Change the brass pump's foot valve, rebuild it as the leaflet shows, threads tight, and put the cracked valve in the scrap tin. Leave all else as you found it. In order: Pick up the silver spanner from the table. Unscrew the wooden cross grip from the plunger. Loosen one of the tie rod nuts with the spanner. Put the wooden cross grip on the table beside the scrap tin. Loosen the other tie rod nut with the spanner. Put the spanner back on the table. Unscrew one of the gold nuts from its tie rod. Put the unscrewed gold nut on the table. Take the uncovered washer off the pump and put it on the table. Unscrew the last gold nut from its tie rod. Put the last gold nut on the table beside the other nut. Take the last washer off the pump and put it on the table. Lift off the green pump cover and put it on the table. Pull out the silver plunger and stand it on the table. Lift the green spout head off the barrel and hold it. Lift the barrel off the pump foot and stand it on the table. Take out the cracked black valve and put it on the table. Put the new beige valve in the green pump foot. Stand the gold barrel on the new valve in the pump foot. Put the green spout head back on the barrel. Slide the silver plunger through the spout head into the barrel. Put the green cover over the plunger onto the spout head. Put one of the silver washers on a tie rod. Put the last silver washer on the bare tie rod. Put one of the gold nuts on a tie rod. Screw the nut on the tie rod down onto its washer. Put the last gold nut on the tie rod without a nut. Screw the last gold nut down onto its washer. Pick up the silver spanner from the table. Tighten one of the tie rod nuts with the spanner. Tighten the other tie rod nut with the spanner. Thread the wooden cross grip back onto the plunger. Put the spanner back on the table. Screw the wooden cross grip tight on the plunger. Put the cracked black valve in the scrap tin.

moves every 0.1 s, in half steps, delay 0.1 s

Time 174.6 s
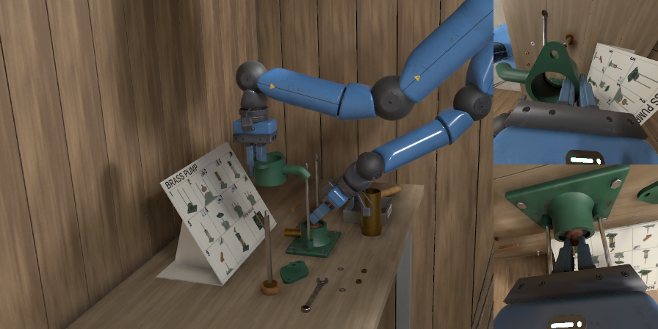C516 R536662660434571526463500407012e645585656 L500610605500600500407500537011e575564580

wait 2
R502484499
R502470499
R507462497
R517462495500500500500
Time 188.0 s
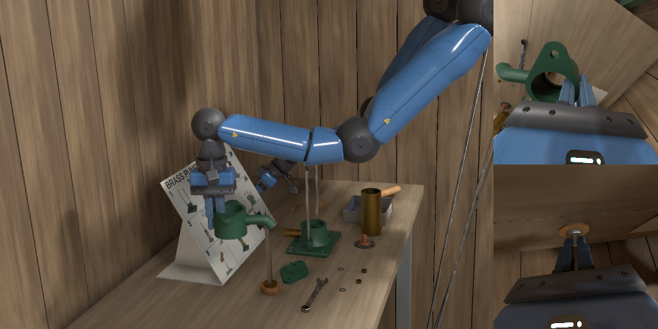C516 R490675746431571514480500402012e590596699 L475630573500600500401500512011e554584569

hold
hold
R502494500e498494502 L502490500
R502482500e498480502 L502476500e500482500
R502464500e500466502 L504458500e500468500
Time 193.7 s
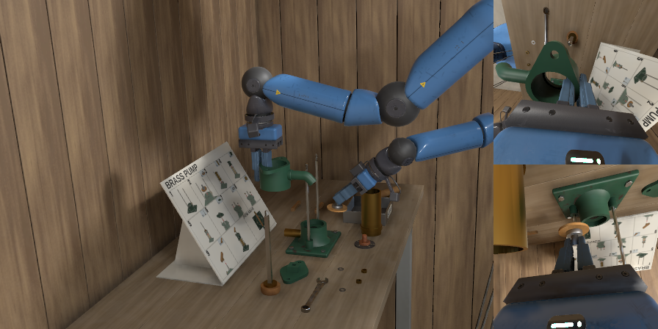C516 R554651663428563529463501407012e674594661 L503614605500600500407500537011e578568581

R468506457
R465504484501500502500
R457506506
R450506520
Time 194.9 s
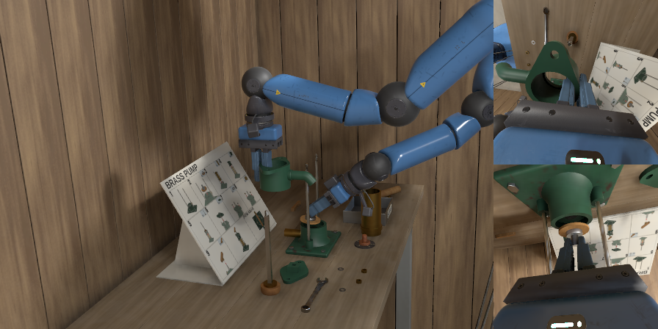C516 R535656660426560530463500407012e651589656 L503614605500600500407500537011e578568581

hold
hold
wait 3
R504498500
hold
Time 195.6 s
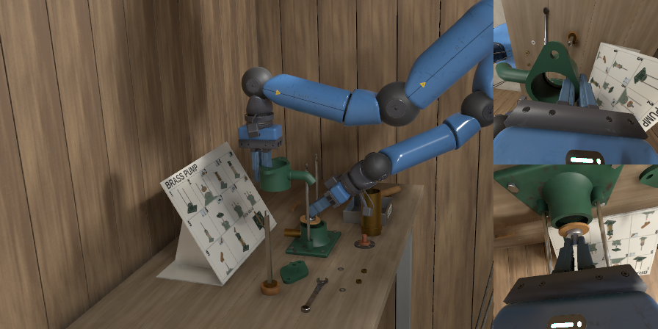C516 R535656660426560530463500407012e651589656 L503614605500600500407500537011e578568581

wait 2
R502498499
R506502498498498501500
R508506499
R508508499
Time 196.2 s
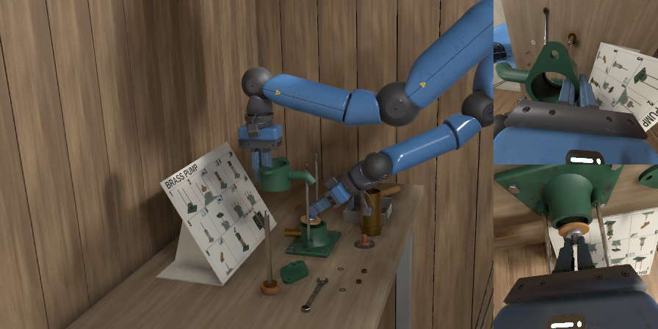C516 R536657660426560529463500407012e652590656 L503614605500600500407500537011e578568581

R506506498
R506502498
R507500497
R509500496
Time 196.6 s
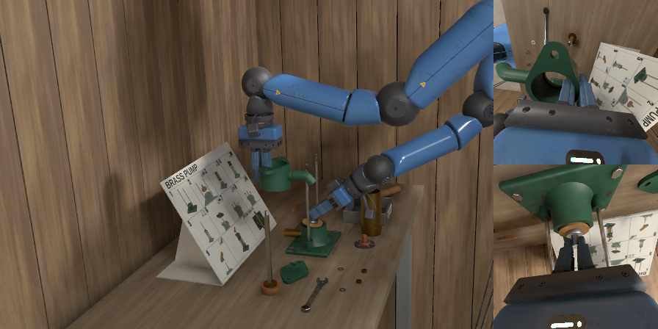C516 R537658659426560529464499407012e652590657 L503614605500600500407500537011e578568581

R508498499
R506500500499500496500
R504506500497500493500
R503510501496500489500
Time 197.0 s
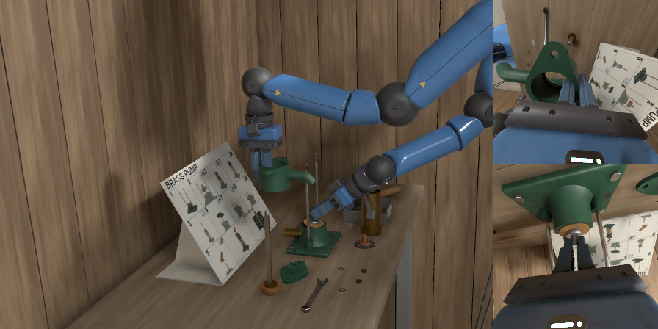C516 R537659659426561528464499407012e653590657 L502614605500600500407500537011e578568581

R501510502496500484500
R501510502496500484500
R500510500496500489500
R501506502
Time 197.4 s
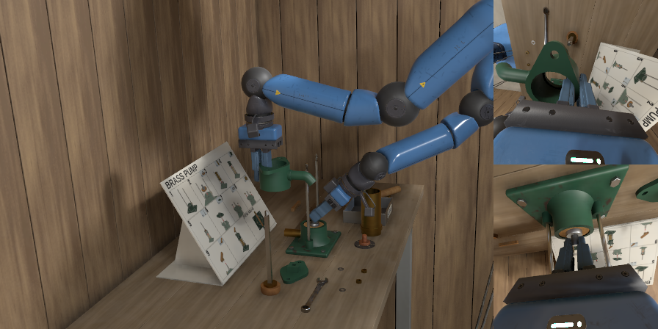C516 R537661659432569526464500407012e649589657 L502614605500600500407500537011e578568581

R501502502499500498500
hold
hold
hold
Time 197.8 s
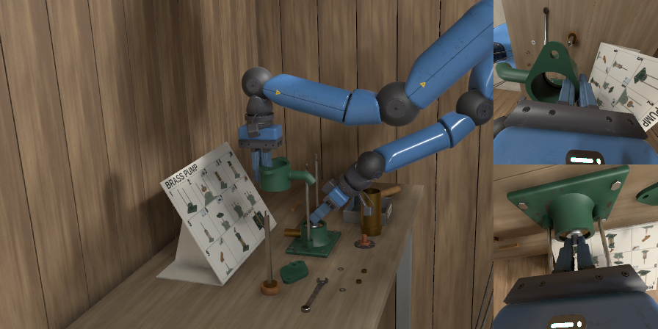C516 R537662659434571525464500407012e648588657 L503614605500600500407500537011e578568581

hold
R502498499500500500512
hold
hold
hold
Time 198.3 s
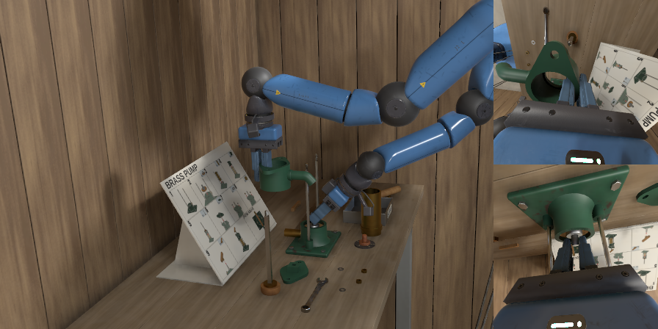C516 R537662659435571525464500407023e648588657 L503614605500600500407500537011e578568581

R503494501
R503482501
R502470499
R507460497
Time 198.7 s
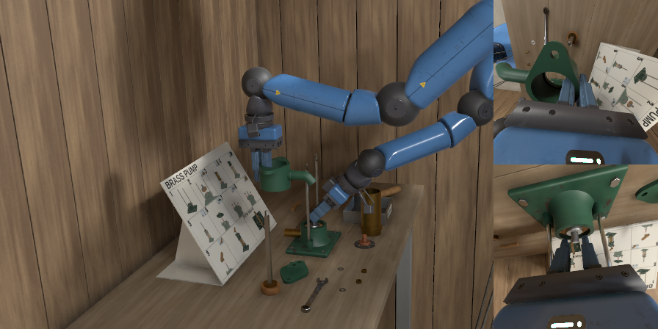C516 R537660660434571525464500407024e649589657 L503614605500600500407500537011e578568581

R517456493
R530458490
R538464487498502501540
R539474489493506499540
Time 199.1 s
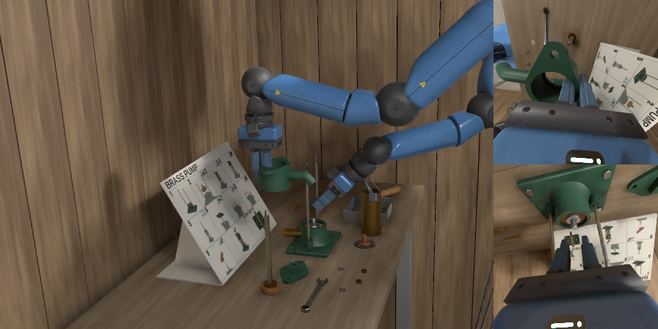C516 R541651658435571525464500407024e655591657 L502614605500600500407500537011e578568581

R535478497486514497540
R540478510470530490540
R550474517455548485540
R558474522446562483540
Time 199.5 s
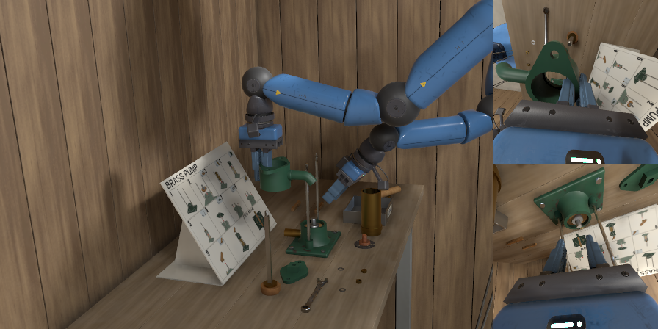C516 R550646658442578523448487415045e662592659 L503614605500600500407500537011e578568581

R562472527444572479530
R566474532448580473500
R569478533454582471500
R570484535460582471500
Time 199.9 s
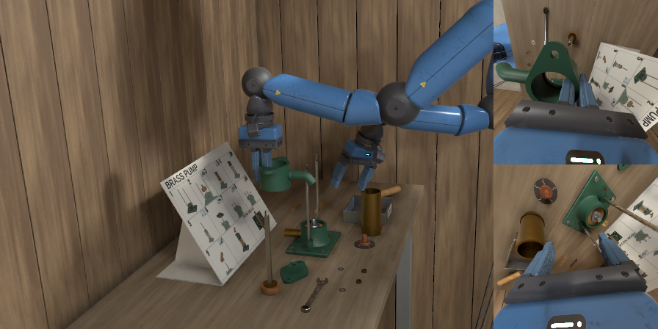C516 R564640664467594514410474465083e663593661 L503614605500600500407500537011e578568581

R568490535468582470500
R560496532477572470500
R550502528484556476500
R533510519491538482500
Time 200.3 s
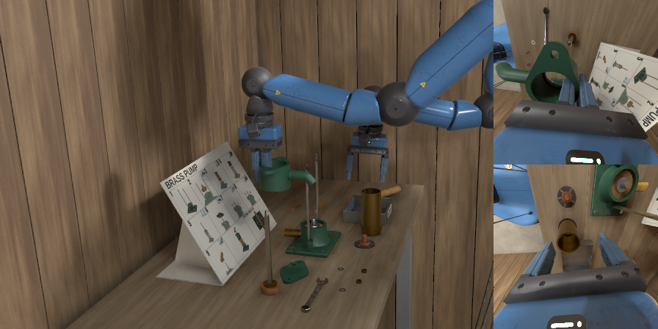C516 R577639671493600503403492523083e661592663 L503614605500600500407500537011e578568581

R519516510496522489500
R510520503
R504522500500502500500
hold
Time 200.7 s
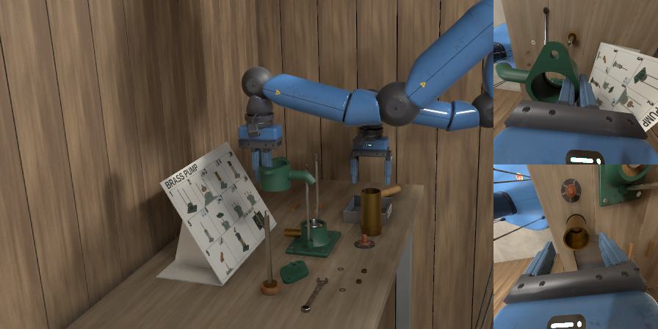C516 R581643673500600500407500536083e660592664 L503614605500600500407500537011e578568581

R503504501
hold
hold
hold
R500508500
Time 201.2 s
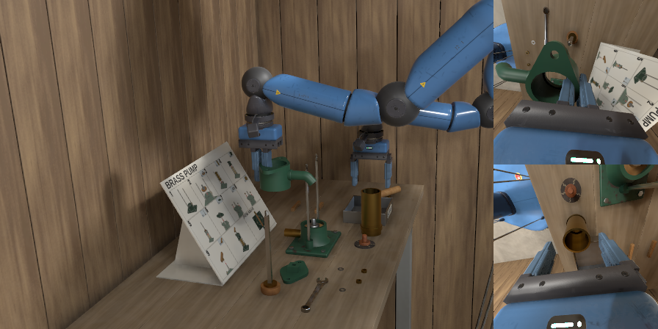C516 R581644673500600500407500537083e660592664 L503614605500600500407500537011e578568581

R500522500
R500534500
R500542500
R502536499
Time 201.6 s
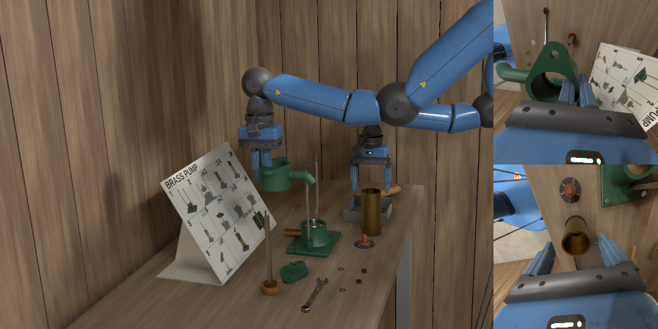C516 R580649673500600501407500537083e660592664 L503614605500600500407500537011e578568581

R502524499
R502510499
R502500499498500501500
R502498499
